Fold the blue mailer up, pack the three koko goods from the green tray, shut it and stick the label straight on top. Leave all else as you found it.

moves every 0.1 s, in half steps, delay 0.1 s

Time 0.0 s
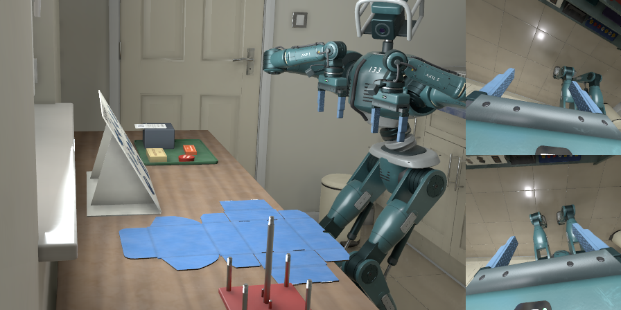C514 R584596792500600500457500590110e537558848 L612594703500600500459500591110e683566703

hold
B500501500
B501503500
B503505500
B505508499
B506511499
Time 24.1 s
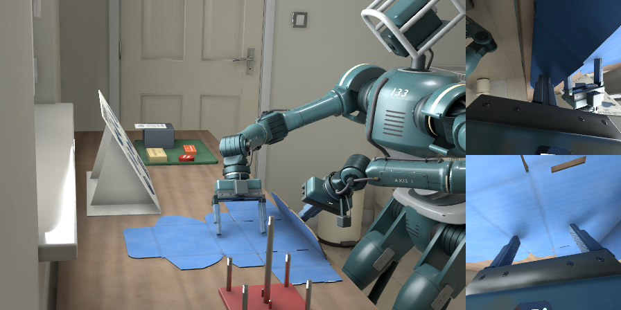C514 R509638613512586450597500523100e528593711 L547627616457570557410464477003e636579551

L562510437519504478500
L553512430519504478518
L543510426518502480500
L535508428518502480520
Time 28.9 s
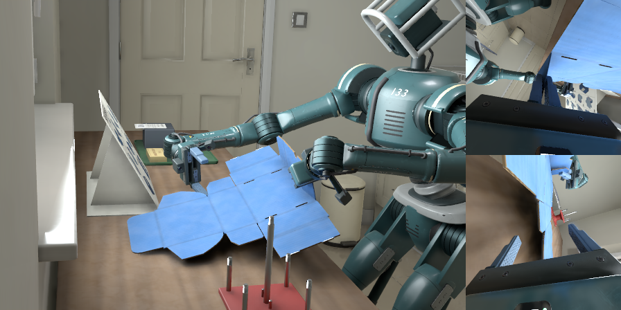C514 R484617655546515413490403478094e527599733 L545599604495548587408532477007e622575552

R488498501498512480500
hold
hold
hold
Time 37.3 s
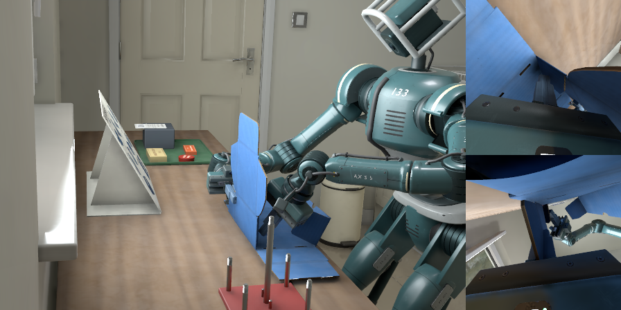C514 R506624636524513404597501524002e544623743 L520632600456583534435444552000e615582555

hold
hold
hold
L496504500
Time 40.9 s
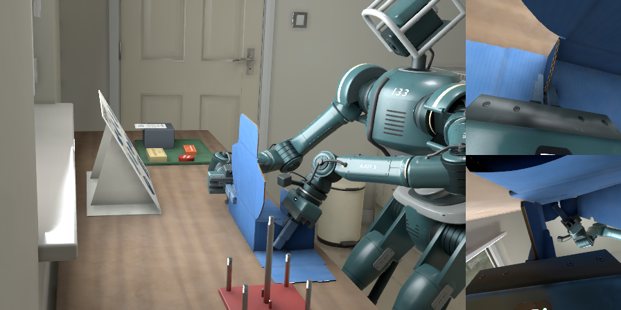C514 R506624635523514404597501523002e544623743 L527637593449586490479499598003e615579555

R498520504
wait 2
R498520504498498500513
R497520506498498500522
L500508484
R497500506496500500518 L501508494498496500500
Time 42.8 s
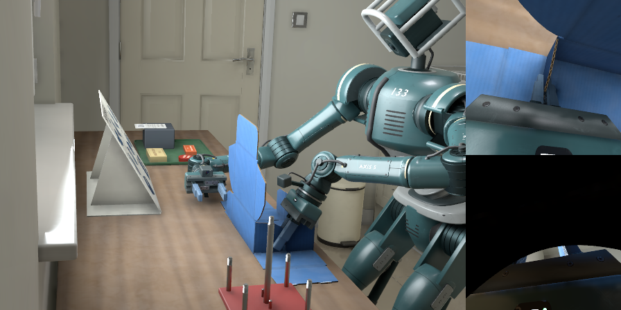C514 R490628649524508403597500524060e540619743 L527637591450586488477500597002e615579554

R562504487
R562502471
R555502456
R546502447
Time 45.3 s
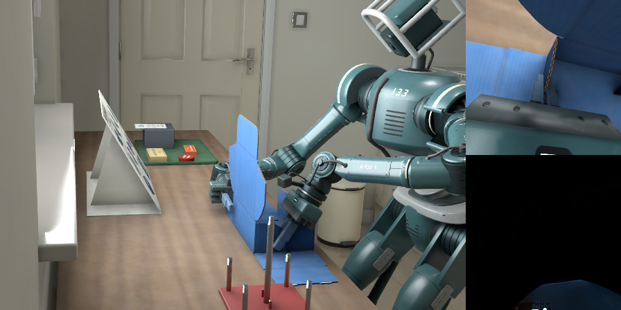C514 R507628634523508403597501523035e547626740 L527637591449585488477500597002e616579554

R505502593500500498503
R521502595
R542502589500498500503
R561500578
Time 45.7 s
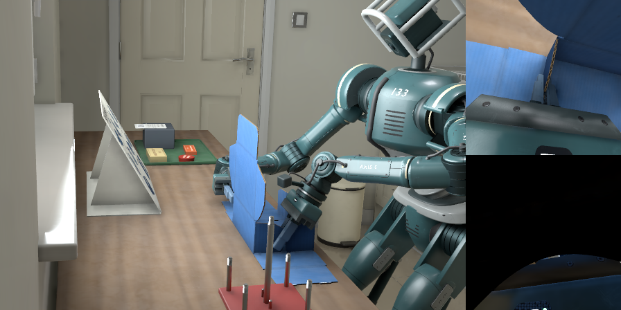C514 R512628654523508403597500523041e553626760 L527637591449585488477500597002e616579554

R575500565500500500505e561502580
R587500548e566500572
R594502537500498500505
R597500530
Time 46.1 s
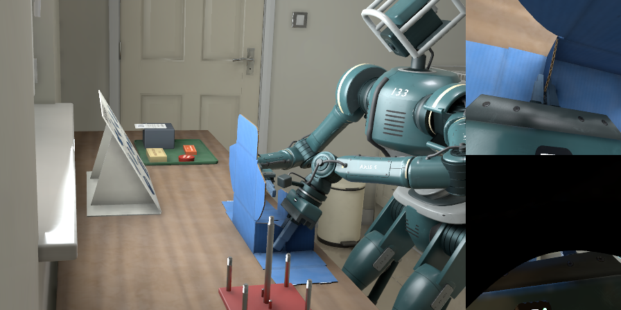C514 R526628665523509403597500523051e563626772 L527637591449585488477500597002e616579554

R598500522500498500503
R586500486
R566502453500500500512
R516500448
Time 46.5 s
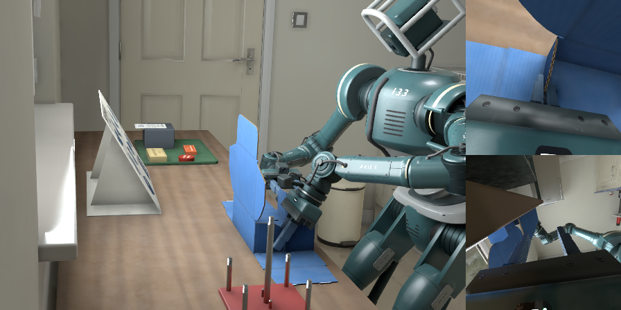C514 R545628666523509403597500523059e574624782 L527637591449585488477500597002e616579554

R466500462500500500507
R448502460
R456502447
R469500436
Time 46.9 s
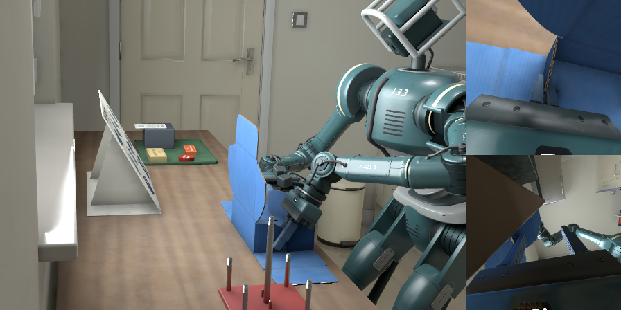C514 R539628655523509403597500523070e567629771 L527637591449585488476500597002e616579554

R482500433
R502500434
R519500442500500500484
R519500462 L502508500
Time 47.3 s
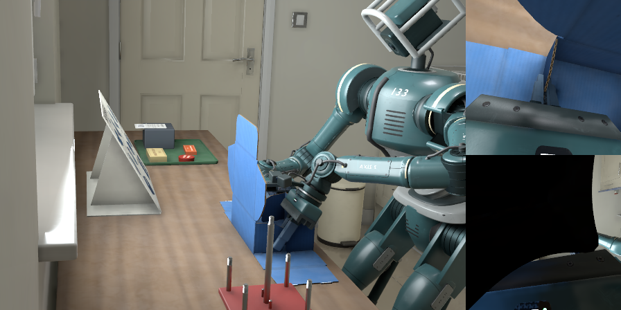C514 R538628643523509403597500524070e563631763 L527637591449585488476500597002e616579554

R510500483500500500469
R505502495
R504502496500500500471
R504502496
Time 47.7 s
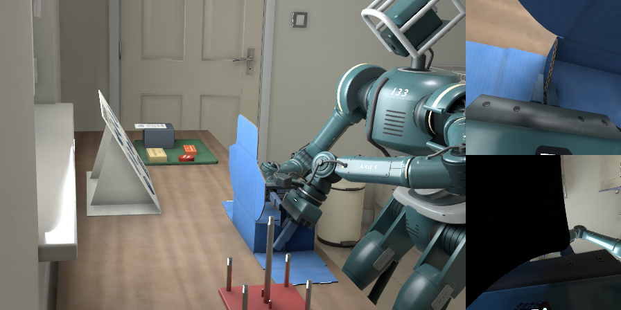C514 R540628639523509403597500523033e562632759 L527637591449585488477500597002e616579554

R504500496500500500475
R502500496
R504500496500498500500
hold
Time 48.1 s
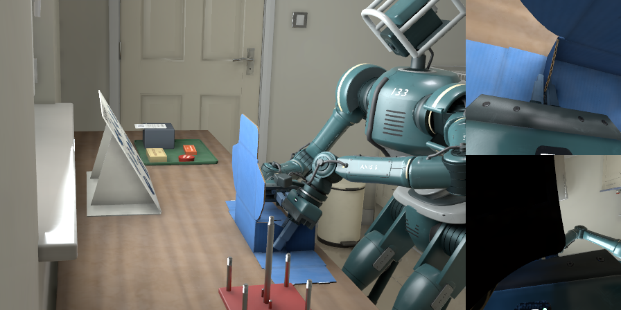C514 R540628639523509403597500523007e562632759 L527637591449585489479499598002e616579554

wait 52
R504500498500498500509
R504500500500498500517
hold
R495500505500498502516
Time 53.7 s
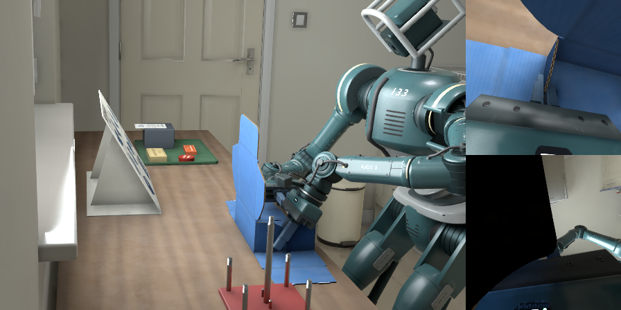C514 R541628639523509403597500523021e562632759 L527637591449585489478499598002e616579554

R485500522
R475500543502498504500
R468498563507494525500
R465494574515490548490
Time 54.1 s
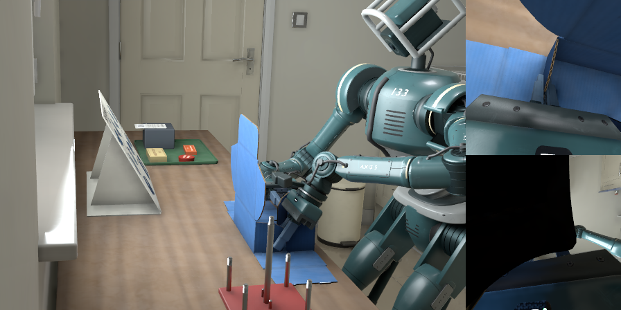C514 R538628645524510403597503524032e562629764 L527637591449585489478499597002e616579554

R463488578519488563500
R462486580521488565481
R462484580521488565500
R462484580521488565487
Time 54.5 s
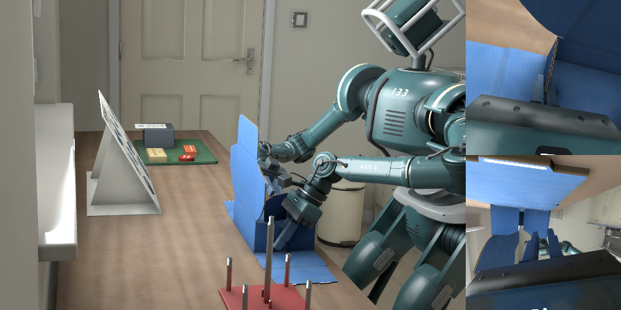C514 R531626659522530407588535533013e557621774 L527637591449585489477500597002e616579554

R460488580521488565500 L500508496500498500500
R458494580521488563500 L500508496502498500500
R456504579521488563500 L500508496506498501500
R454512579521488565500 L500506496508498501500
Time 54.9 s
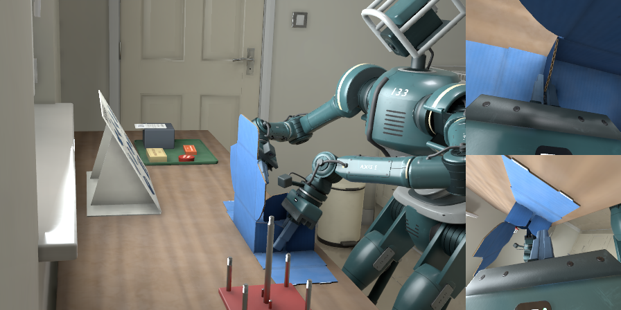C514 R522624678508553416556568548000e557605789 L527637591449585489477499597002e616579554

R456528567521486563500 L500506496510498501500
R460542550519488561500 L500506496510498501500
R473556521513492544500 L500506496510498501500
R491560495509496525500 L500506496508498501500
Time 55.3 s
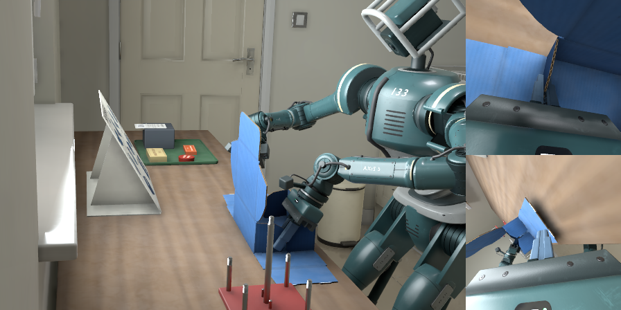C514 R515629690491563423523577560000e560599795 L527637591448585494477493597002e618579554

R495542459505498511500
R496512433
R500480428498500500500
R507460436496502500500
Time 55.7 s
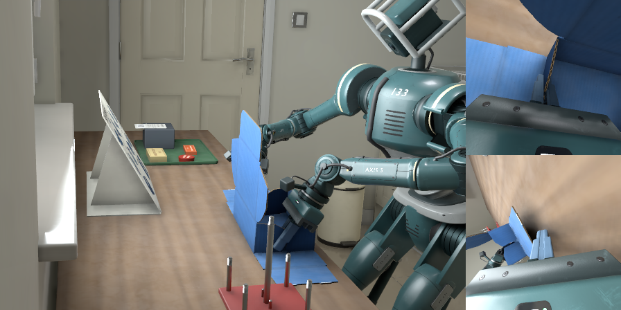C514 R513637683485564425512577563000e559607789 L527637591447585496477490597002e619579553

R509446443498500500500 L500508498498498500500
R510440445502500498500 L500508504
R508438445508498497500 L499508506500500500500
R510438445512496497514 L499508506500500500500
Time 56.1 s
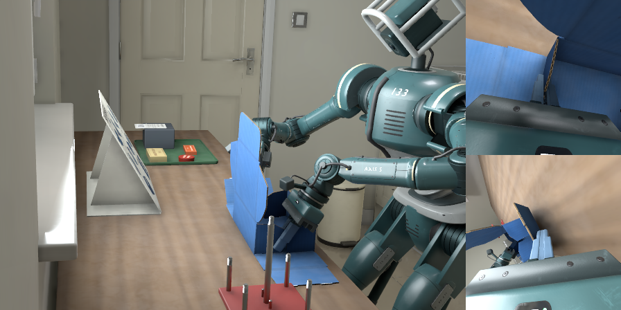C514 R514627672485564424512577562000e552611780 L527637590448585493476493597002e619579554

R512448447512494497500 L499508506500500500500
R514462453512492497527 L499508506498500500500
R513476455515488496500 L499508506498502500500
R514482453519482496524 L499508506496502500500
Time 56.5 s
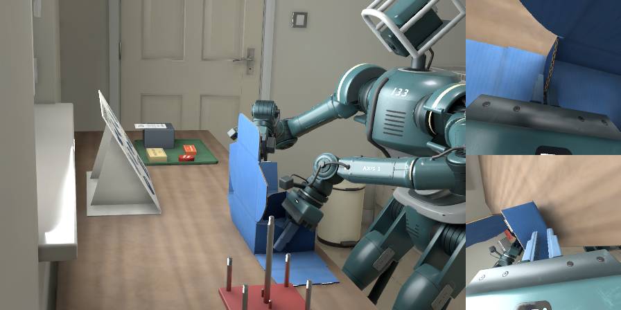C514 R517615660490571431510570571025e538609762 L527637590449585490476497597002e617579554

R514488449523480497500 L499508506496502498500
R514490445526478499518 L499508506496500498500
R514494447528478501500
R512500451530478503509 L502508502498500500500
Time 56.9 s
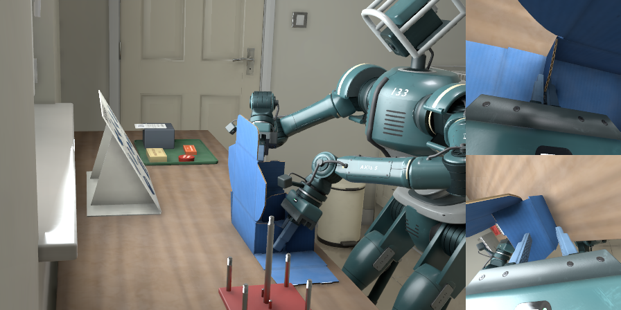C514 R520613650500582443499557582056e529603744 L527638590449585488476500597002e616579554

R510518453531480508500
R505532456531482514507
R498546466530484520500e498486433
R493550477528488521497
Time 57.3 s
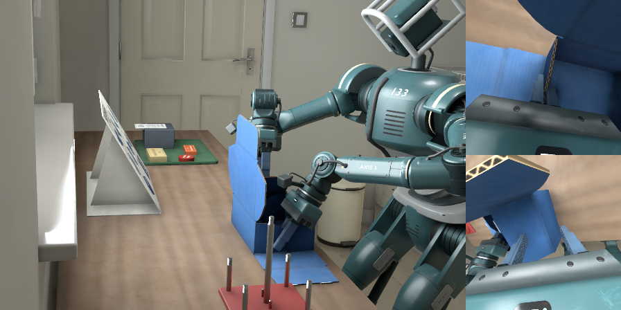C514 R522616642501592461486539591070e526597731 L527637590449585488477500597002e616579554

R489552489527494523500
R490546499529500524488
R490546501531504524500
R489548505534504522485
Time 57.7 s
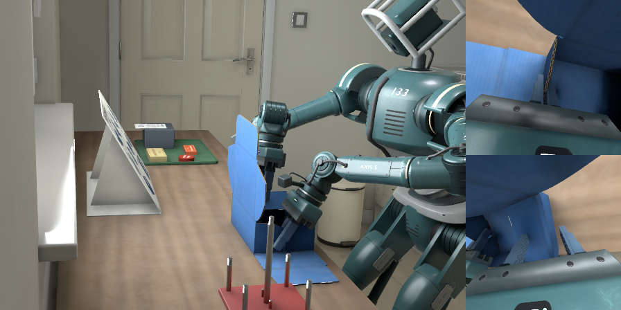C514 R521625638488597479476517595058e526595721 L527637590449585488476500597003e616579554

R493554507534502520500e503480456
R495558511534500516483e504482462
R496540514521500511500
R499518512504500502481
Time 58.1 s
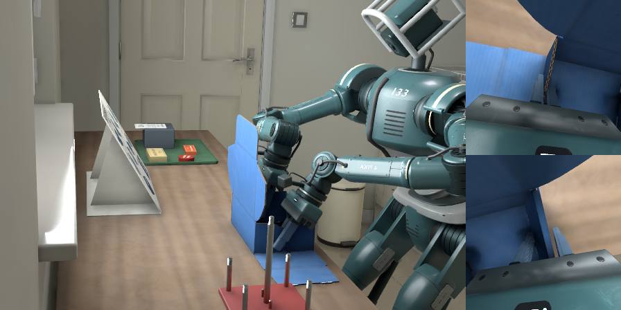C514 R520635639473596503476491597034e527591712 L527637590449585488476500597002e616579554

R499508508492500499500
R500504502488500497478
R500500502486500496500
R499502506488502497500
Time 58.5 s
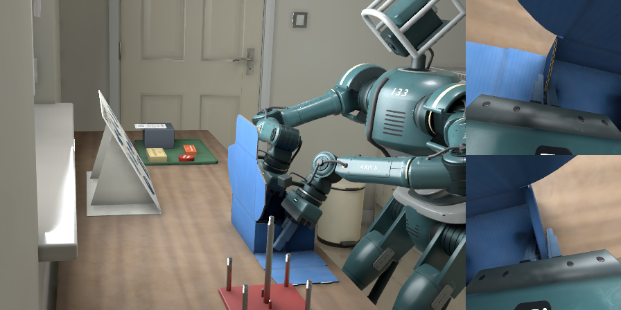C514 R519637641473596500476493597012e527592716 L527637590449585488476500597002e616579554

R497504508496502498500
R495498505496502498500
R497498506
hold
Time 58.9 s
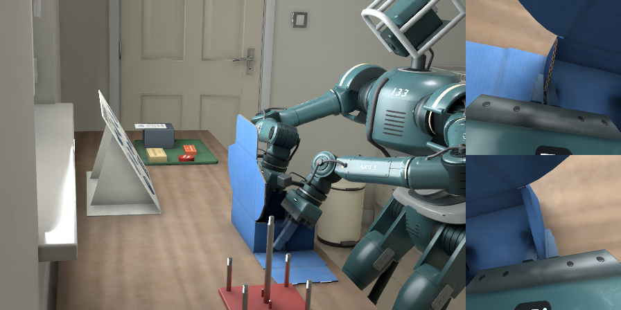C514 R519637641475596493475501597008e526594720 L527637591449585488477500597002e615579554

R498498504
hold
R496498504498502500509
R492498503497502510500
R486498500495502522500
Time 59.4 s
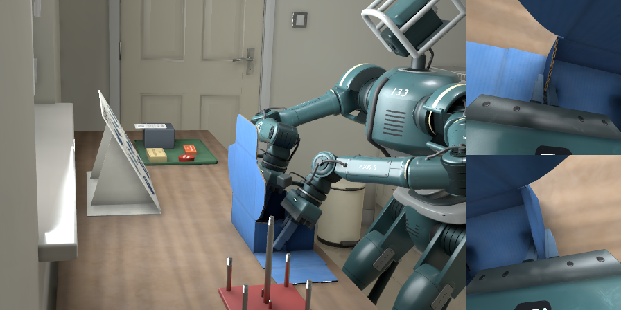C514 R519637641475596493475501597009e526594720 L527637591449585488477500597002e615579554

R488500501495502530500
R492504503493502529500
R494512503496502520500
R496522504
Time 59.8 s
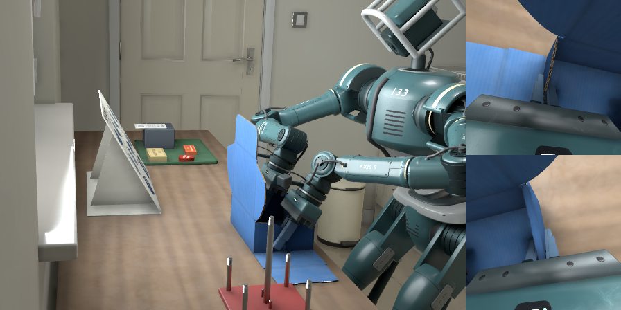C514 R518637641459590489475501597009e526593721 L527637591449585488477500597002e615579554

R496534504
R496542504
R497544506
R497542506502502504509 L500508496
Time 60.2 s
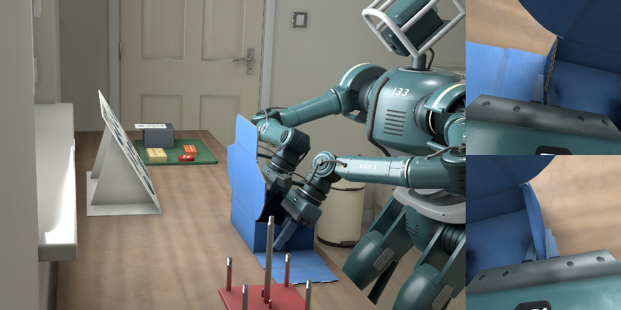C514 R518637641458590488476501597010e526594721 L527637591449585488476500597002e615579555

hold
hold
hold
R496540504
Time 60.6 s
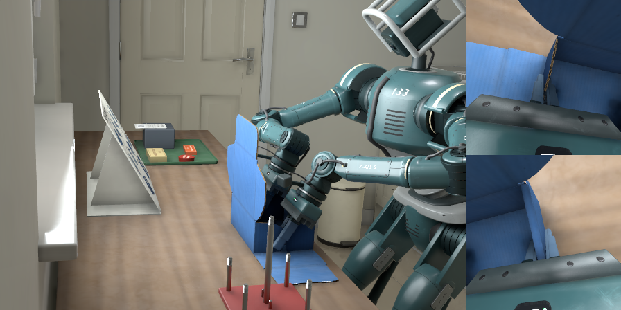C514 R518638641459590488476501597010e526594721 L527637591449585488476500597002e615579555

hold
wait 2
R496528504501502508490 L500506496500500498515
R496518504 L500504496500500498527
R496506504 L502492496
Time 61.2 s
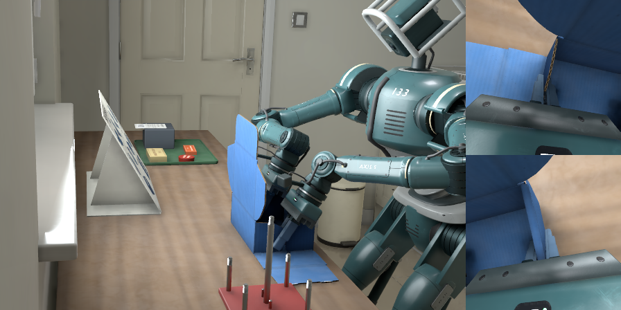C514 R518638641459590488476501597009e526594721 L527637591449585488476500597002e615579555

R496498504 L500476498500500500500
R496496504 L498452500
R496498502500500504500 L500436500e505468495
L504428498e509464493
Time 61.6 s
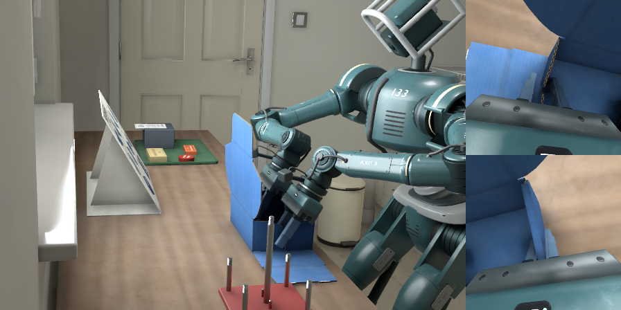C514 R518637641456589489476501597009e526593721 L527633591450586488476500597029e616577554

R500500500 L511430495502500500495e517468492
L534444484518496498500
L559462465534494498484
L558482438545492497500
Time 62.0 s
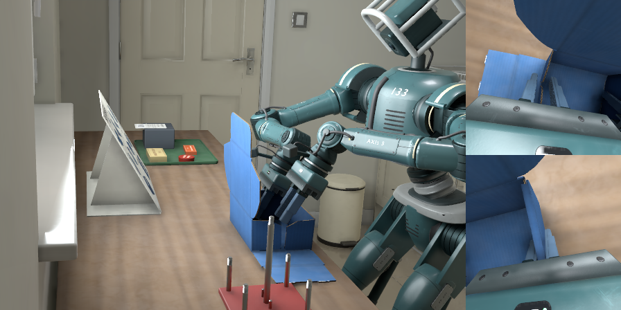C514 R517637642456589488476501597009e526593722 L532618588451587494475493596020e626570551

L544496421547492495491
L531500409547492495500
L529502407545494497495
R500500500500500500500 L531506409542494499500
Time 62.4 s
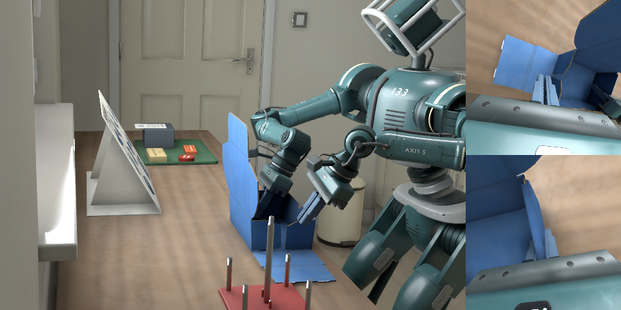C514 R518637642456589488476501597009e526593722 L541616572453586520469463587000e643570550

R500500500498500500500e502510504 L535514411541494497500
R500500502494500499500 L534528415541492497500
R500500502492500499500 L531542423543492497500
R498500500490500499500 L517560438545492497500
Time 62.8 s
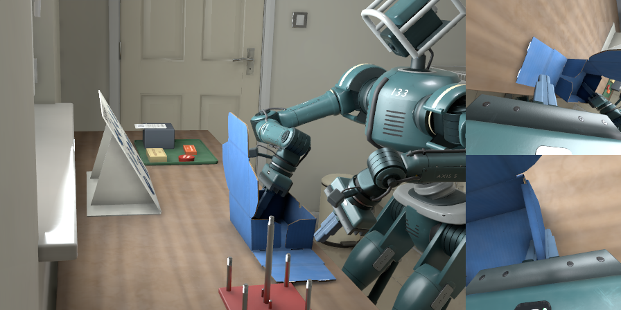C514 R518637642456589487476502597009e526594722 L547619556453579539465442574000e646572550

R500500500490500497500 L501572456543494497500e447530502
R500500502490500497500 L492574481530496498500
R500500500492500499500 L489564505516496500500
R500500500 L480540536
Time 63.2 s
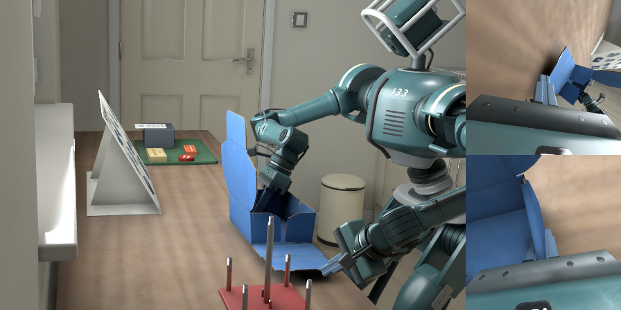C514 R517637642458589481476510597009e526596727 L548634546452565559461424551000e636579551

L469512555
L468480565500500500500
L475458559502500502500
R500500500500500500500 L482444554500500500500
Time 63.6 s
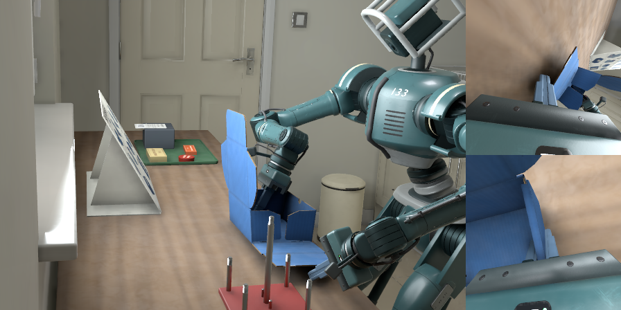C514 R517637642458589480476510597009e526595727 L543635557451564560460423550000e637579551

R503500494500500500500 L481440558498502498500
R503500490500500502500 L481440558495504495500
R503498490498498502500 L484442554493504493514
R503500492500500500500 L486450551491506491500
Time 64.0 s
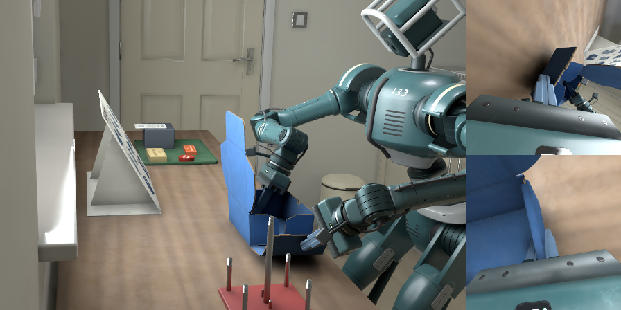C514 R517637642457589484477506597009e526595725 L539622567453566558459425552000e638575550

R503500494502498502500 L488462547489510491529e476480499
R503500494504498502500 L490474547487514490500
R502500496504498502500 L490482549483518490530
R502500496506496503500 L490488553481520488500
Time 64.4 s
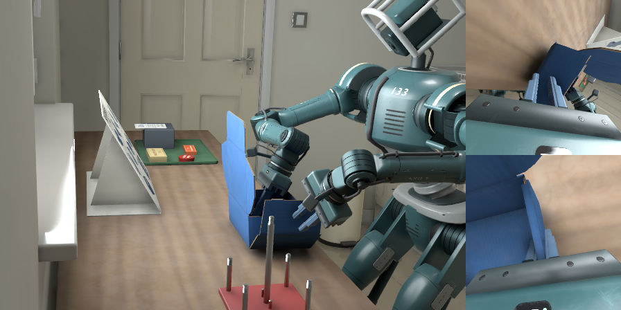C514 R517637642457589486478504597009e526594723 L538615576461573556459431560025e634572550

R502500496506496503500 L490490555478522485523
L488496555475522487500
L488502551471522489511
L486518547469520492500e444482512
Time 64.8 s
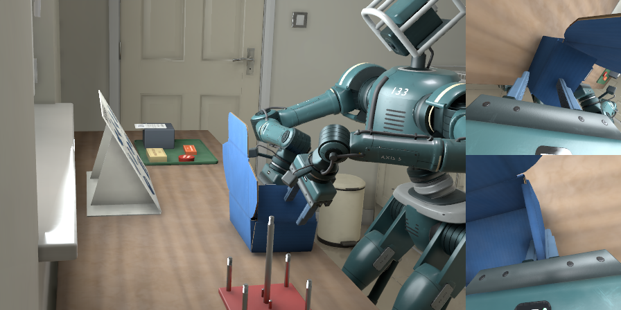C514 R518637641456589489476501597009e526594722 L536613587475584548464446576057e624570552

L483532540466518498507
L482546530466516502500
L482552520465512506497
L487550507463506508500
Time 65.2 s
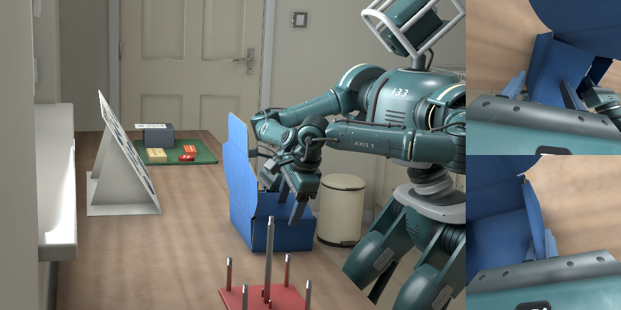C514 R518637642456589488476501597009e526594722 L532619595483594530474467591070e613567554

L490544497463500508489
L495542493461498506500
L497544492461498504485
R500500500500500502500 L499554490460500501500
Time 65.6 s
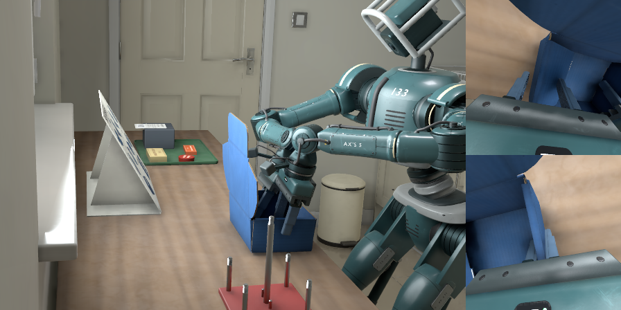C514 R518637642457589489476501597009e526594721 L530629595478598501477494597051e606568557

R500500500 L501556490464500500482e461506520
L503540488478500499500
L503516488494500501481
L505510491506500503500
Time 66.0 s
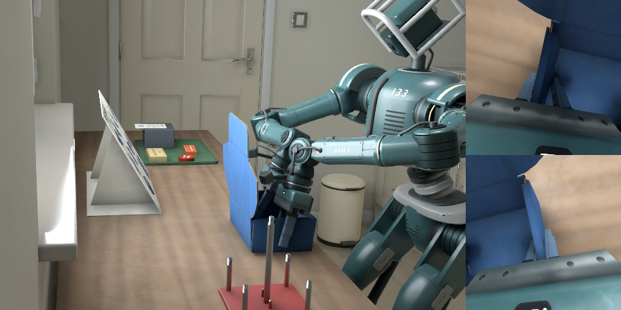C514 R518637642457590489476501597009e526594722 L530637593477596483477512597028e603568559

L505510495510500501490
L504508498512498501492
L502504496512498503486
R498498498 L503502494508498503500
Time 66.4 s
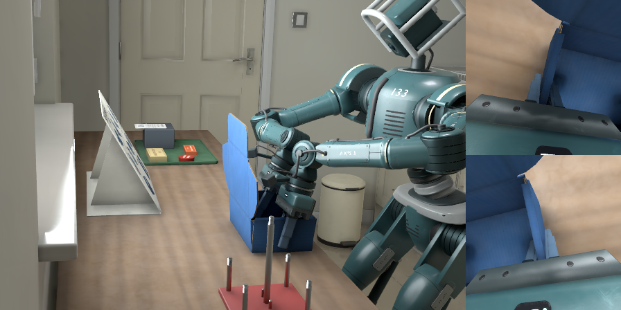C514 R518637642457590489476501597009e526594722 L531637593475596490477504597011e606569557

L503502492504500500500
hold
hold
hold
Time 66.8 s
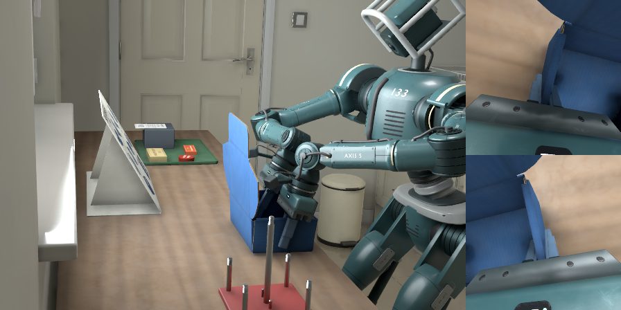C514 R518637641457589489476501597009e526594721 L531637592474596494477499597009e608570556

R498500504500502502509 L497502494497498510509
L491504491493498521500
R498502504 L491506491491500529500
R498508502 L497510492491500527500
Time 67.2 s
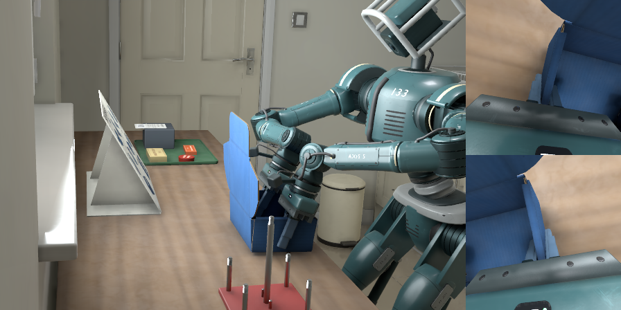C514 R518637641457589488476501597009e526594721 L530637592463592491477500597009e611571555

R498516504 L499516494494498517500
R498524504 L503526494
R498536504 L503536494
R498542504 L505544495
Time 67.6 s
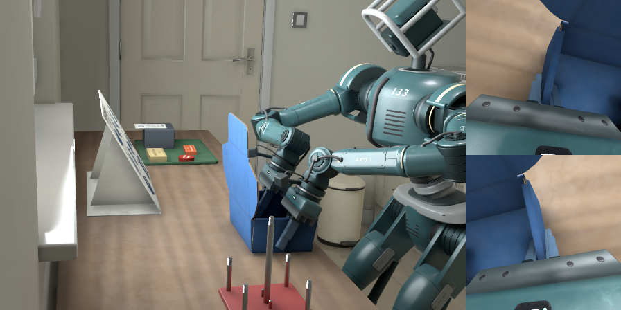C514 R518637641458590488476501597009e526594721 L529637592457590490477500597010e613572555

R500542504 L507544495
R500540504
hold
hold
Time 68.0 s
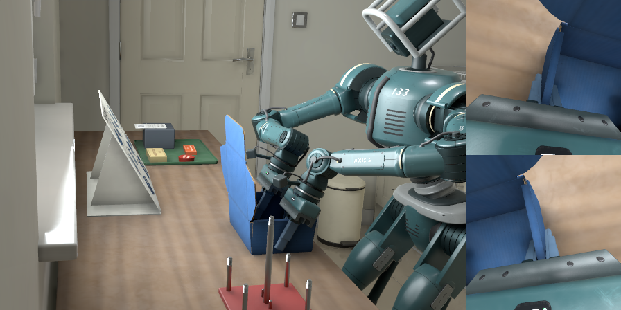C514 R517638641458590489476501597010e526594721 L529638592457590490477500597010e612572555

hold
hold
hold
hold
hold
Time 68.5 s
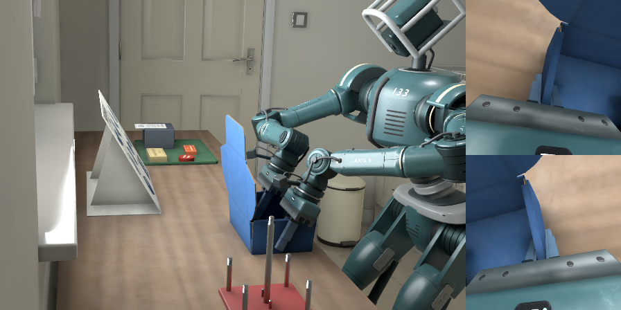C514 R518638641458590489476502597009e526594721 L529638592457590490477500597009e612573555

hold
hold
hold
R500528504501500508490 L507528495499498506490
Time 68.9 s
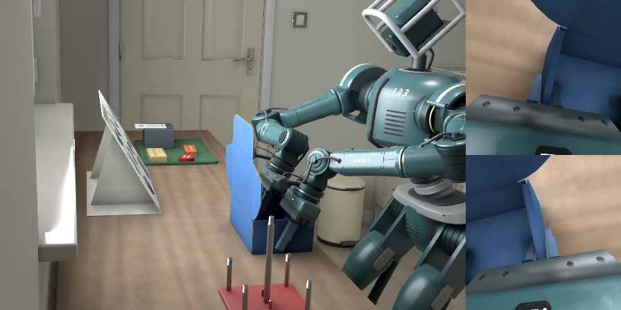C514 R518638641459590488476502597009e526594721 L529638592458590490477500597010e612572555

R500516504 L507518495e513502495
R500506504 L507508495
R500498504 L506500497
R500496504 L504498496
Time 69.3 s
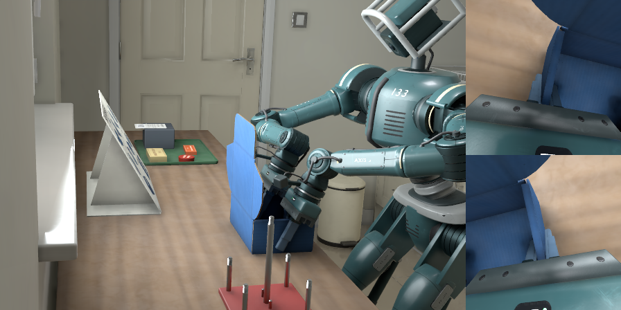C514 R518638641458590488476501597009e526594721 L529638592457590490477500597009e612572555

L502500496498500502500
hold
hold
hold
